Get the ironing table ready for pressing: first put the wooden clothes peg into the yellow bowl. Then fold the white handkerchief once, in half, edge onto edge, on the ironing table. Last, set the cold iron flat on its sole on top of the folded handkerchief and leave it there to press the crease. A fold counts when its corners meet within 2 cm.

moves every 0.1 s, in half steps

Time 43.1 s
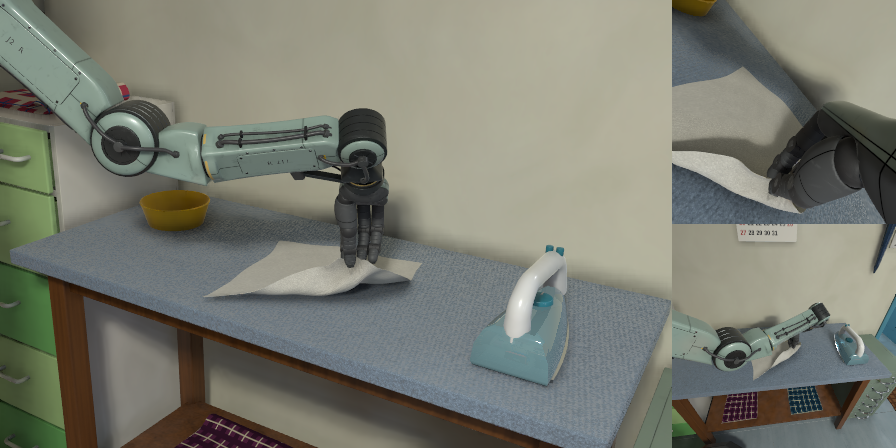C519 R511619553500600499515501599000t521549649i530561650m503559650r484558646e426565528

R525488542502538499500i496481491m503490495
R525496542500538500500
R526498544499538498500i497480491
R524500544501538497500
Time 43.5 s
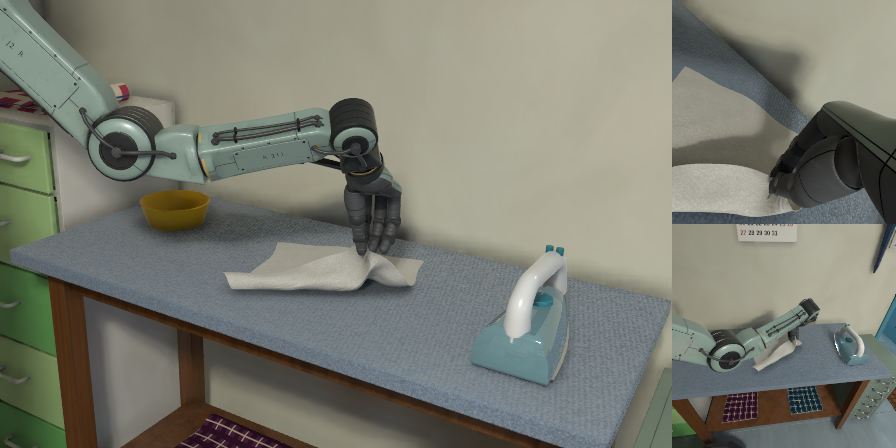C519 R516618563499600500543501590000t521550649i525563651m506559650r484558646e423568533

R522502545501536497500
R523504542499532498500
R521508541500528500500
R518510536500524500500i501477490
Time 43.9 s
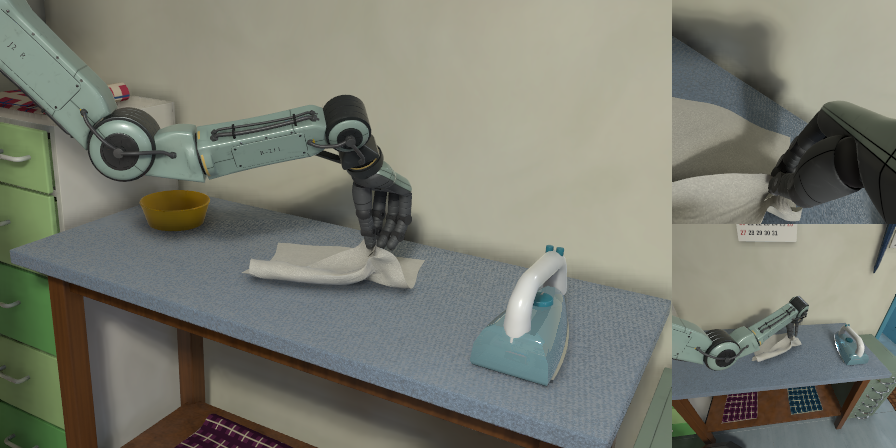C519 R521619572499600500563501577000t522550649i525564651m506559650r484558646e421570538

R513510527499520498500
R506506515
hold
hold
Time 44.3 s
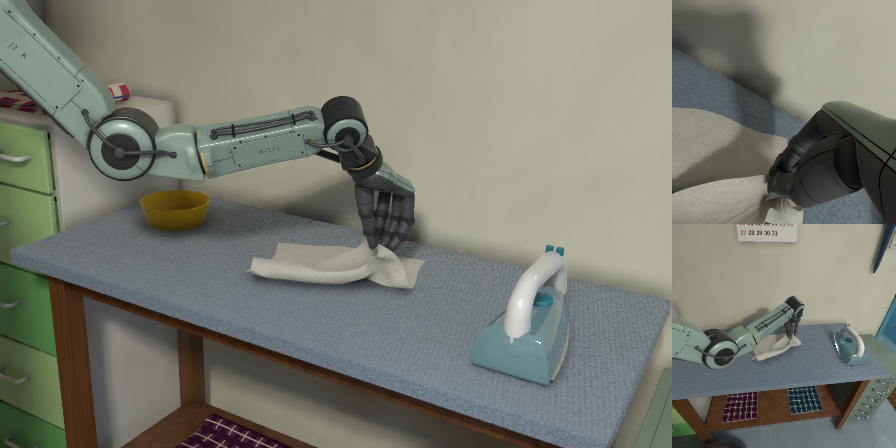C519 R522620575500600500568500573000t523550649i528563651m506559650r484558646e420571541

hold
hold
R500496494500494500500
R499492486500486500500
R496488478502480499500
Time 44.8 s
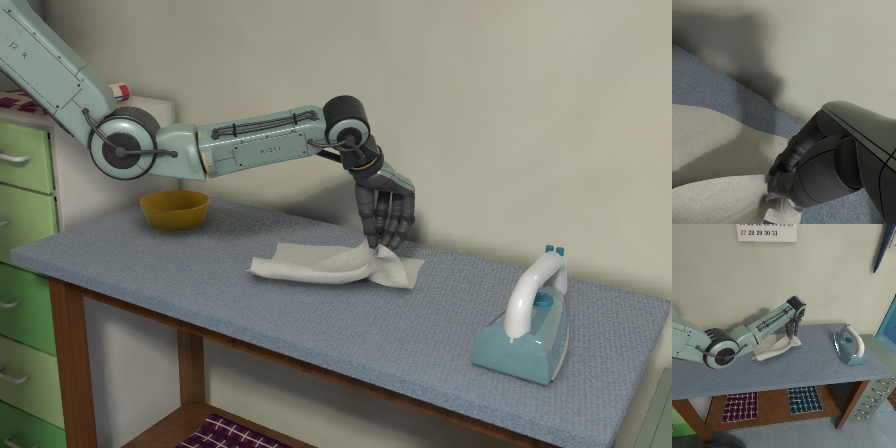C519 R522619573500600500564500576000t523550649i528563651m506559650r484558646e421570540

R493488472500474500500
R495484470500470500500
R496482469500468500500
R494484468501468502500
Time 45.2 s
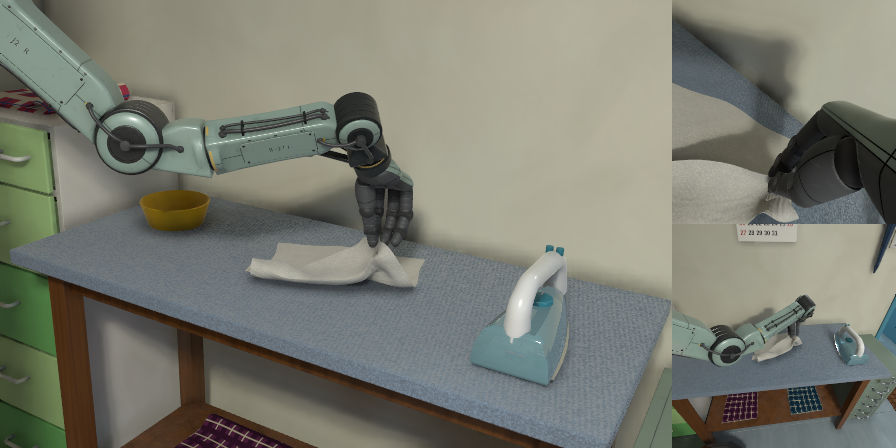C519 R521616567501600500546500589000t522550649i528563651m506559650r484558646e426566536

R494482468501468502500
R495484470501470502500
R496486474500474500500
R496488480498478501500
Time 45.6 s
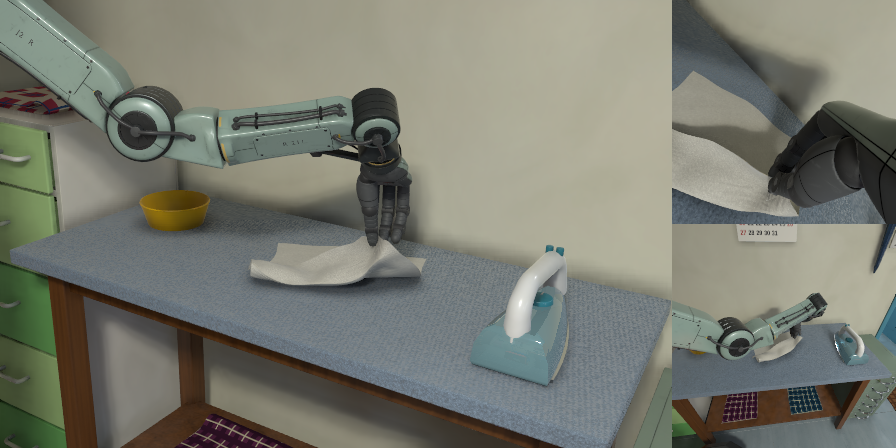C519 R520613560501600500525499597000t522550649i528563651m506559650r484558646e431560532

R497492486498484501500
R499496492
hold
hold
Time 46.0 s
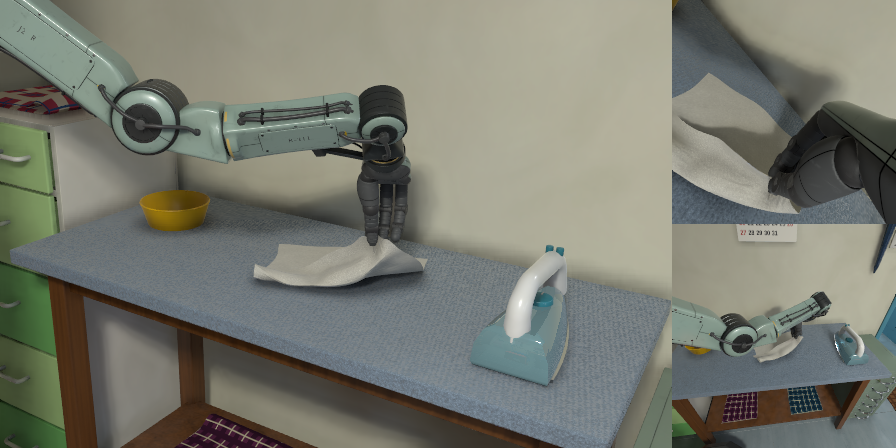C519 R520612558500600500518500598000t522550649i528563651m506559650r484558646e433558531

hold
R503506514500506500500
R507516528500516500500
R511524539500524500500
